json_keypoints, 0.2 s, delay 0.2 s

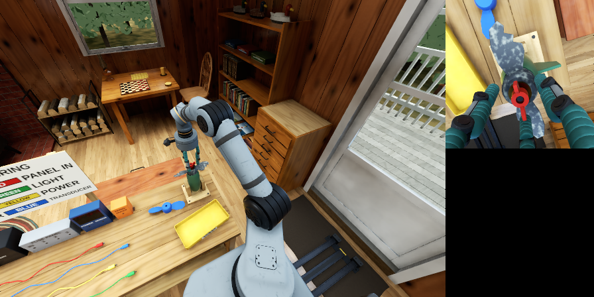R 624 18 252, 0 0 -100, 90 43 0, 55. Camera 14 133 926, 65 -32 -69, -44 -90 0
{"arm": {"points": [624.1, 17.7, 371.6, 590.7, 2.0, 251.5, 658.1, 34.5, 251.8]}}

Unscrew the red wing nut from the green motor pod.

{"arm": {"points": [623.7, 19.1, 371.8, 590.4, 35.3, 251.7, 657.9, 3.1, 251.9]}}
